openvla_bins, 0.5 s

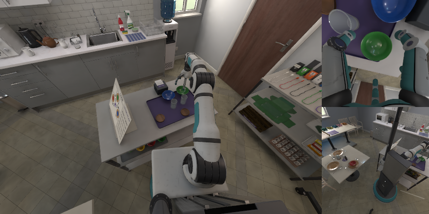R 224 -229 1025, 0 59 81, 22 -79 58, 145, tips 0 -81 147, 76 -25 147, 47 65 147, -48 65 147, -76 -25 147. Base. Head -5 54. Camera 947, 0 -59 -81

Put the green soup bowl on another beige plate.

128 141 147 128 128 128 234 128 128 128 128 128 128 128 128 128 128 128 128 128 128 128 128 128 128 128 128
